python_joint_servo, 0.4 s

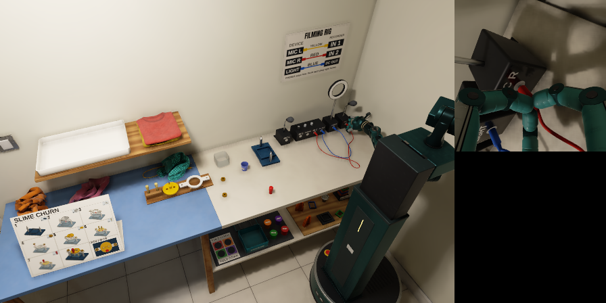R joints -65 45 49 -106 25 -74, 313 695 844, 2 74 -67, -1 -67 -74, 3, tips 0 -5 133, 10 6 136, -11 6 135. Torso joints 536. Base. Camera -1076 -577 2196, 27 69 -68, 92 -38 -2
arm.servo_j([-1.128, 0.792, 0.863, -1.845, 0.436, -1.289])
arm.gripper.move(0.003)
arm.move_thumb(0.000, -0.005, 0.133)
arm.move_index(0.010, 0.006, 0.136)
arm.move_middle(-0.011, 0.006, 0.135)
torso.move(0.536)
base.move(0.000, 0.000, 0.000)

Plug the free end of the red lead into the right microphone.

arm.servo_j([-1.138, 0.828, 0.787, -1.757, 0.416, -1.386])
arm.gripper.move(0.000)
arm.move_thumb(0.000, -0.005, 0.134)
arm.move_index(0.003, 0.002, 0.133)
arm.move_middle(-0.002, 0.001, 0.133)
